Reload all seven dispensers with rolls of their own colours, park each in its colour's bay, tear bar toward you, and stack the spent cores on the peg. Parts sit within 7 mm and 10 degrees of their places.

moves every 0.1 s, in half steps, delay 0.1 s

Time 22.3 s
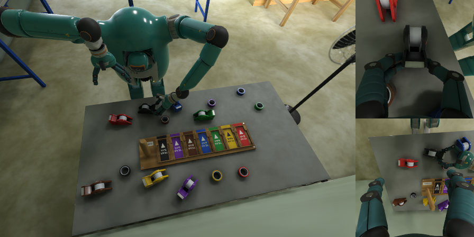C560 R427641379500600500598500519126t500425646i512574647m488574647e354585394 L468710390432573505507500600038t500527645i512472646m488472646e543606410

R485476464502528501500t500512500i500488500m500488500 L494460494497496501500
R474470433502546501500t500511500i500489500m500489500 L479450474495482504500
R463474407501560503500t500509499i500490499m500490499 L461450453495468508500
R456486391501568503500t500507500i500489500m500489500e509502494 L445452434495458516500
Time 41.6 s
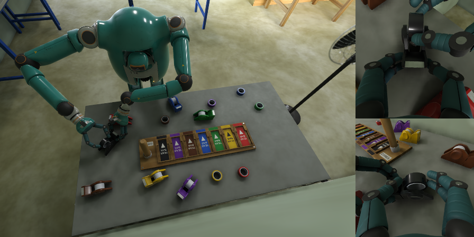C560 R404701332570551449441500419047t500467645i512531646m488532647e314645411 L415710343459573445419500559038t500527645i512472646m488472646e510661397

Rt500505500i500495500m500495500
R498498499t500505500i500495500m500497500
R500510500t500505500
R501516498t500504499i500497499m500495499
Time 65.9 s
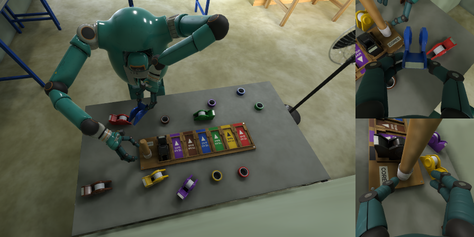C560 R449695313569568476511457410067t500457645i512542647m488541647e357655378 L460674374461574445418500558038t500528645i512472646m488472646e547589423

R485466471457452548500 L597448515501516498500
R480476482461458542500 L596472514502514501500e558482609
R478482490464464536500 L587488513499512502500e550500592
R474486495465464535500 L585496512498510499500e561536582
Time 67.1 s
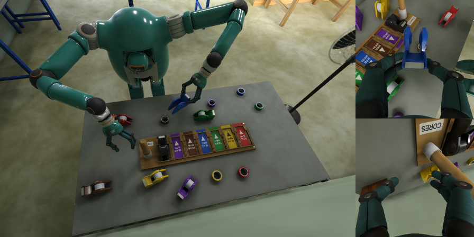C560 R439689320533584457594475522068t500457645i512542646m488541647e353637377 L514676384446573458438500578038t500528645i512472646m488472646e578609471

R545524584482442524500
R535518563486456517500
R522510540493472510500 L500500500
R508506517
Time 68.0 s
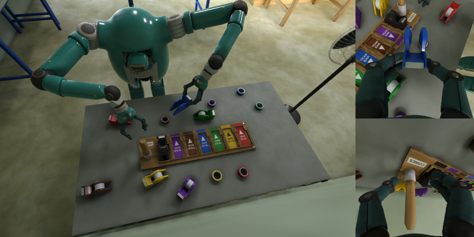C560 R449694340535585460575500566068t500457645i512542646m488541647e356637376 L516679384446573458439500579038t500528645i512472646m488472646e578609471

B500506508
B500510513
B500514518
B499518522
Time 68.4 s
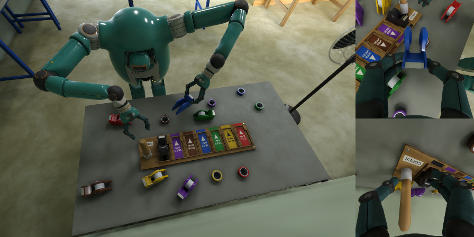C560 R456694341536585461573500568068t500457645i512542646m488541647e364637373 L521679387447573457437500577038t500528645i512472646m488472646e582609477

B499521526
B499524530
B499527534
B499530538
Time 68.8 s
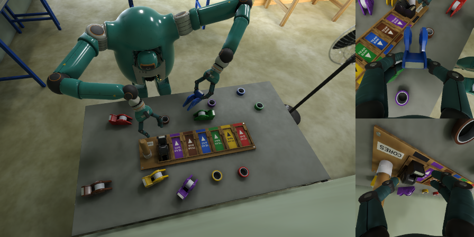C560 R473694344539585464568500573068t500457645i512542646m488541647e377637371 L535679395451573453431500573038t500528645i512472646m488472646e588609488

B499532541
B498534543
B498535544
B498536546
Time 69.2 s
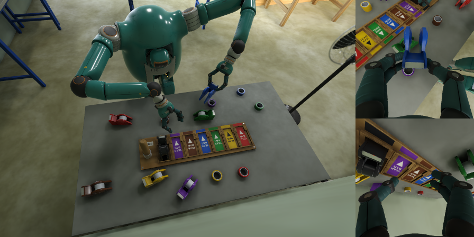C560 R506694354543585470557500582068t500457645i512542646m488541647e411637367 L560679413457573447422500562038t500528645i512472646m488472646e601609515

B498538548
B498538549
B498539549
B498538548
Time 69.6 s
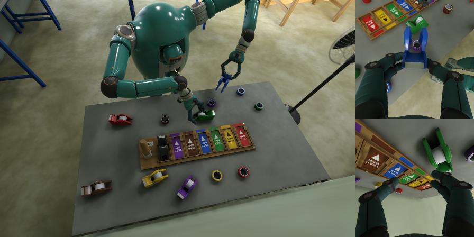C560 R539694369547585477544500590068t500457645i512542646m488541647e443637368 L584679436466573441414500550038t500528645i512472646m488472646e609609543

Lt500477493i500521493m500521494 B498537547
B498537547
B498536545
B498534543
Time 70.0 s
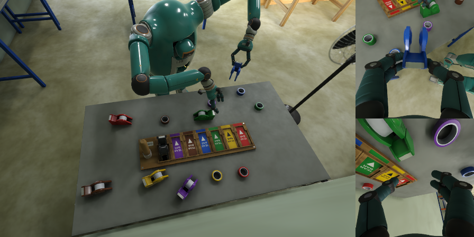C560 R569694389550585484531500595068t500457645i512542646m488541647e473637373 L603679461475573437407500537038t500528645i512473646m488473646e613609571

B498532540
B499530538
B499527535
B499524531
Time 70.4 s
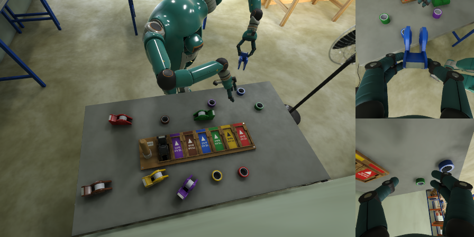C560 R591694409552585490519500598068t500457645i512542646m488541647e498637381 L617679484483573434403500526038t500528645i512473646m488473646e613609594

B499521527
B499518523
B500515519
B500511514
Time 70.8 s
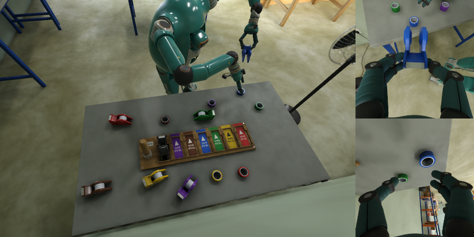C560 R604694423553585494512500599068t500457645i512542646m488541647e512637388 L624679501488573433402500518038t500528645i512473646m488473646e612609608

B500507509
B500503504
hold
hold
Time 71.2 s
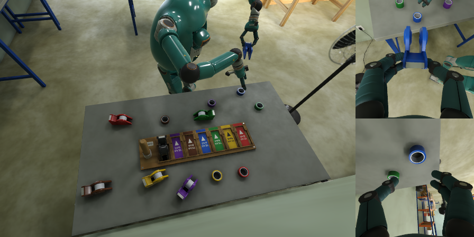C560 R608694428553585495509500600068t500457645i512542646m488541647e515637389 L626679505489573432401500516038t500528645i512473646m488473646e611609611

hold
hold
R499502502
R498514506500498500500
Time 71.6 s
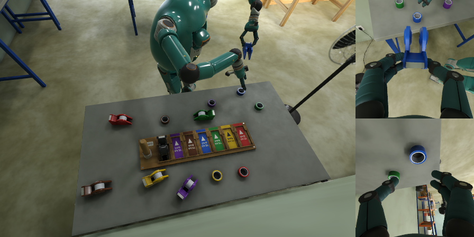C560 R608694427553585495509500600068t500457645i512542646m488541647e515637389 L626679505489573433401500516038t500528645i512473646m488473646e611609611

R498532511
R504552512500498500500
R511564509500498500500t500504500i500496500m500496500
R511566505500498500500i500497500m500497500
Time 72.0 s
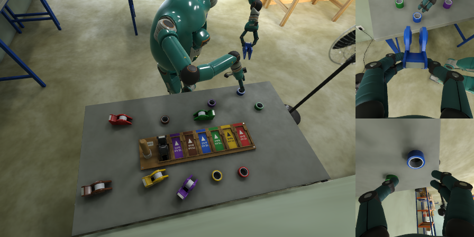C560 R608702429553585496508500600068t500457645i512542646m488541647e517643390 L626679505489573433401500516038t500528645i512473646m488473646e611609611

R510556499t500511499i500492500m500492499
R508546498t500506500m500494500
R504536500t500510500i500488500m500489500
R503520499t500508499i500493499m500493499 Lt500476491i500519494m500519494
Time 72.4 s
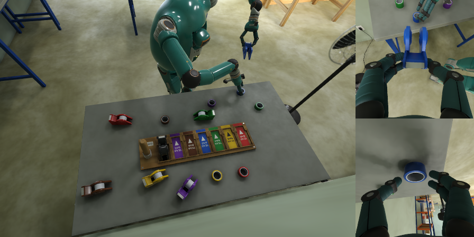C560 R610714430553585496507500600052t500466645i512535646m488534647e518650392 L626679505489573433401500516038t500528645i512473646m488473646e611609611

Rt500502500i500498500m500499500
Rt500505499i500497499m500496499
Rt500514497i500489498m500488498
R500498500t500523493i500482496m500480495 L499498497
R498480499t500525492i500481496m500479495 L495492482500498500500
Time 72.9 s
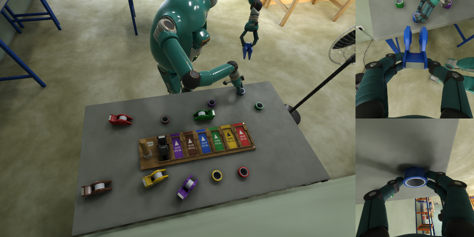C560 R610715430553585496507500600045t500469645i512530646m488532646e518650392 L626679505489573433401500516038t500528645i512473646m488473646e611609611

R497460498503504499500 L490482465500496500500
R486448496512516496500t500523493i500483496m500481495 L482474436500494500500
R472448489522530493500t500522493i500484496m500482495 L474472412500492500500
R455454481534544488500t500521494i500485496m500483496 L469480394500492500500e543446394
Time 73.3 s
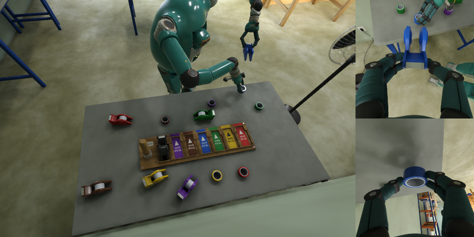C560 R607705429555584497519491598044t500469645i512530646m488531646e514646389 L622674492492573432401500511038t500528645i512473646m488473646e617604600

R443462477545556486500t500520494 L466490387500490500500e537448376
R439462477552560486500i500486496m500484496 L465494384500490500500e528456368
R439470477553558489500t500519495i500486497 L468502388502488501500e521472368
R444460476554558487500 L469496387500488500500e512484374
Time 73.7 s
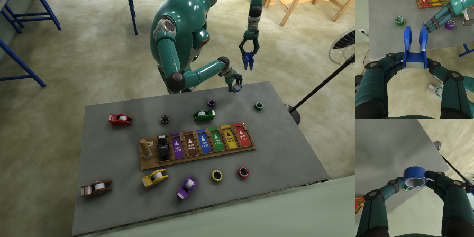C560 R596698424562579501550460577044t500469645i512530646m488531646e500647385 L616673470496574433400500506038t500528645i512473646m488473646e623596579

R445466478555558488500 L468504388500488500500e510504378
R452470478557558489500 L468518391498488499500e509522384
R463476480559556490500 L471538398497488501500
R476478482561554490500e440494504 L476562413497488501500
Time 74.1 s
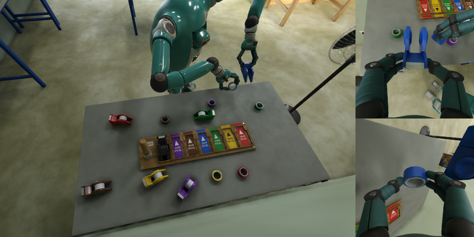C560 R585691419569572503569433526044t500469645i512530646m488531646e481647384 L609675446503574433400501497038t500528645i512473646m488473646e625596551

R488486482561552490500 L481586430500488500500
R498490484563550491500 L484600447500488500500
R507494485563548491500 L488602459497490501500e505600444
R520500487565548492500 L493590474497492501500e501586462
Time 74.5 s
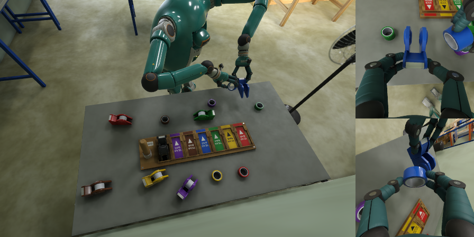C560 R584687416577564508560432459044t500469645i512530646m488531646e469649385 L604697430508573432401500488038t500528645i512473646m488473646e627618529

R532506487566546493500 L497574486498494499500e499570476
R544510488566544493500 L500552493
R551518490568542494500 L498542499
R559518490567540496500 L500522500
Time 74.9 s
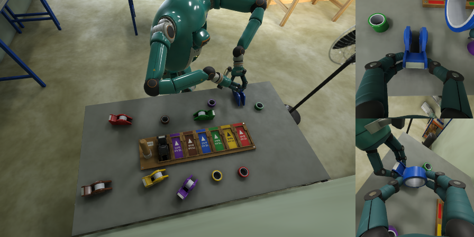C560 R591689413582556510539458418044t500469645i512530646m488531646e471659387 L604709427510573432401500485038t500528645i512473646m488473646e627628525

R559520493563536495500
R548518496550528497500
R534512496533518497500
R517504496516508498500
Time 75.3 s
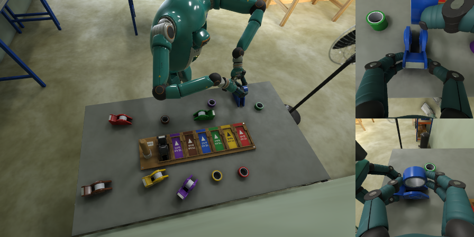C560 R603693412586549512517496401044t500469645i512530646m488531646e479674392 L604710427510572432401500485038t500528645i512473646m488473646e627631525

hold
R500500500500502500500
hold
hold
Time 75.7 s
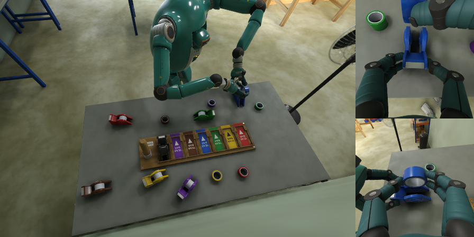C560 R604693412587549512514500401044t500469645i512530646m488531646e481677393 L604710427510572432401500485038t500528645i512473646m488473646e627631525

R500504500496498517500
R502510501494498534500
R502512501493498541500
R502516501495500537500
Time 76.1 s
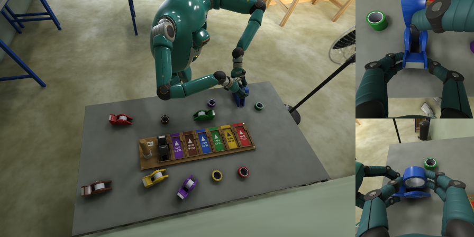C560 R604695412575565511515499401044t500469645i512530646m488531646e488671391 L604710427510572432401500485038t500528645i512473646m488473646e627631525

R500518500496500524500
R503520499
R509516501
R513510501
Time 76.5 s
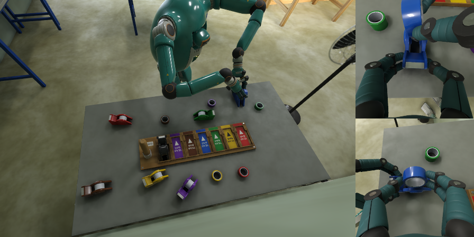C560 R604700412568573510515499401044t500469645i512530646m488531646e493670391 L604710427510572432401500485038t500528645i512473646m488473646e627631525

R509508501502500494500
R500512500503500488500
R492516497503500481500e459520504 L499504502
R491514496503500473500
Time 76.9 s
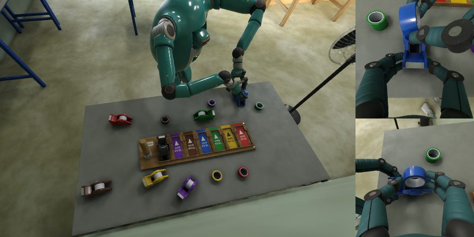C560 R605701412574567511515500401044t500469645i512530647m488531646e490673392 L604710427511572432401500485038t500528645i512473646m488473646e627631525

R489518495503500469500i500487497m500485497
R488520497504500472500t500514496i500490498m500489498
R492522497502502482500t500505499i500497499m500496499
R497520498t500499500i500501500m500501500
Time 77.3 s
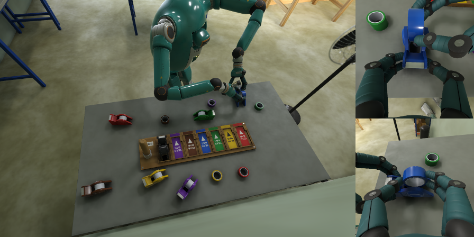C560 R603704412585552512515499401045t500469645i512530647m488531646e480679395 L604710427511572432401500485038t500528645i512473646m488473646e627631525

R498514499501500498500t500498500i500502500m500502500
R500506500t500497500i500503500m500503500
Rt500497500
Ri500502500
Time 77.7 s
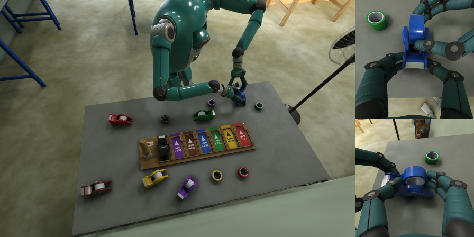C560 R603706412585551513515500401051t500466645i512533647m488534646e479680395 L604710427510572432401500485038t500528645i512473646m488473646e627631525

Ri500502500
hold
hold
R506486499
R508472498t500504500i500496500m500496500
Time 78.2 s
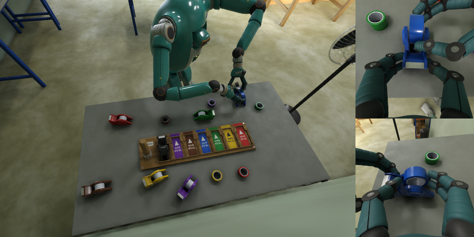C560 R603706412585551513515500401053t500464645i512535646m488535646e480680395 L604710427510572432401500485038t500528645i512473646m488473646e627631525

R508466495t500507500i500494500m500493500
R504468493t500506499i500495499m500495499
R500482496t500502500i500497500m500498500
R499498497t500504500i500495500m500495500
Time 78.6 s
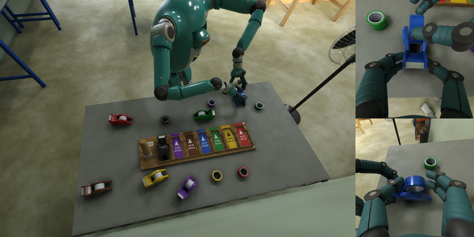C560 R604700411585551513515500401043t500470645i512530646m488530646e481677394 L604710427510572432401500485038t500528645i512473646m488473646e627631525

R500510500
R500516500t500504500i500496500
R500518500t500507499i500495499m500495499
R500518500t500514496i500490497m500489497
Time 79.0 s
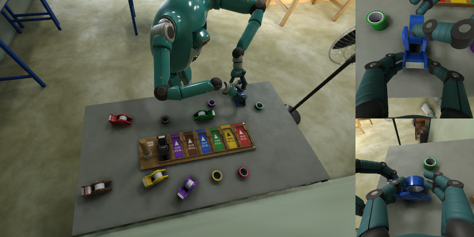C560 R604701411585551512515500401035t500474645i512525646m488527646e481678394 L604710427510572432401500485038t500528645i512473646m488473646e627631525

R500518500t500515495i500489497m500487497
R500518500t500507498i500495499m500493498
R502518501t500494502i500504502m500503501
R500514500t500487503i500509502m500510502
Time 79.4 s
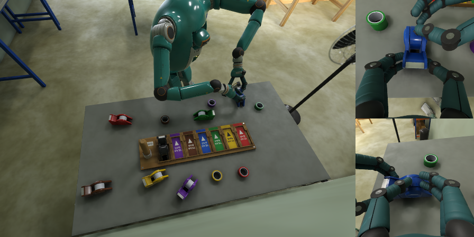C560 R604704411585551513515500401013t500487641i512516644m488517644e481680395 L604710427510572432401500485038t500528645i512473646m488473646e627631525

Rt500489503m500509502
hold
hold
Rm500499500
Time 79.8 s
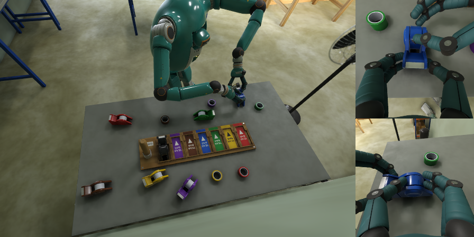C560 R604706411585551513515500401034t500475645i512524646m488527646e480680395 L604710427510572432401500485038t500528645i512473646m488473646e627631525

R500498500m500499500
R494480498
R485458497
R478436498t500499500i500501500e483460479
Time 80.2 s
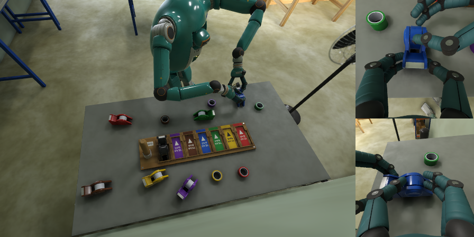C560 R603705411585551513515500401035t500474645i512525646m488526646e480680395 L604710427510572432401500485038t500528645i512473646m488473646e627631525

R473426497i500501501
R476432496
R483448496t500499500 L501502503
R492470497 L502484504502498501500
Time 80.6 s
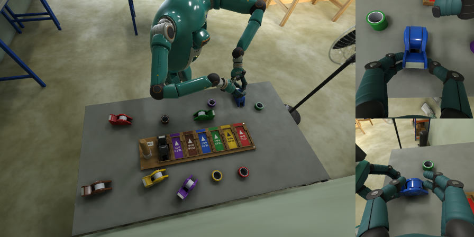C560 R598689410585551512514500401036t500473645i512526647m488526646e475670390 L604710427510572432401500485038t500528645i512473646m488473646e627631525

L505464510502496501500
R500498500 L517456537505484503500
L529462569511472505500e512450541
L540472593515462507500e513454554
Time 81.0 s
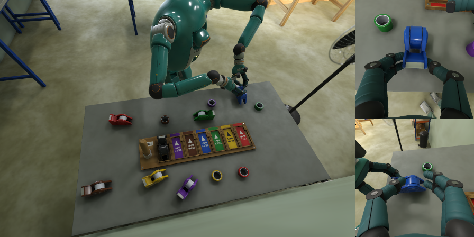C560 R597686410585551513515500401037t500473645i512526647m488526646e475669390 L606704431513574434402499480038t500528645i512473646m488473646e628626528

L546478606515454507500e514464564
L550480611513450506500e513470568
L549484613509450504500e510474566
L549484613509450501500
